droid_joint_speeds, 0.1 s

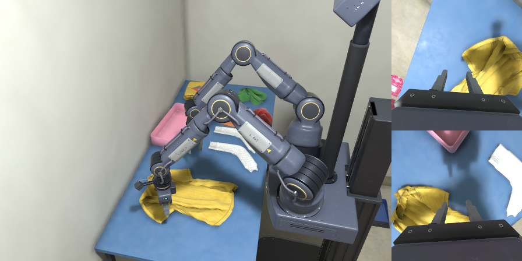R joints -6 55 -1 88 -29 43 79, 527 -143 122, 0 0 -100, -78 -63 0, 45. L joints -24 64 -45 84 28 45 7, 545 213 121, 0 0 -100, 45 -89 0, 46. Torso joints 591. Base. Camera 163 1032 1159, 23 -76 -60, -96 -27 -3

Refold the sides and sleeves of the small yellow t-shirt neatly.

[-0.12, 0.16, -0.09, -0.11, 0.10, -0.04, 0.35, 0.59, -0.12, 0.21, -0.15, -0.08, 0.24, -0.01, 0.57, 0.58, -0.001, 0.000, 0.000, 0.00]
